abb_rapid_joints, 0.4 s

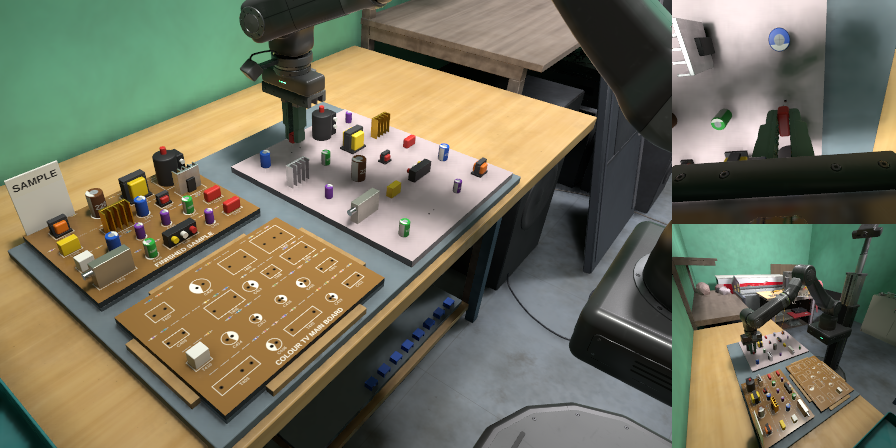R joints -9 63 51 0 67 -81, 734 37 823, -1 0 -100, 100 -1 -1, 11. Torso joints 417. Camera 112 680 1291, 50 -62 -60, -77 -64 1
MoveAbsJ [-8.7,62.9,50.5,0.0,66.8,-80.9], vmax, fine, tool0;
g_MoveTo 10.6;
Set_torso [416.9];

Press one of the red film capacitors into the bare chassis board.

MoveAbsJ [-14.5,52.4,63.6,0.1,64.3,-75.1], vmax, fine, tool0;
g_MoveTo 0.0;
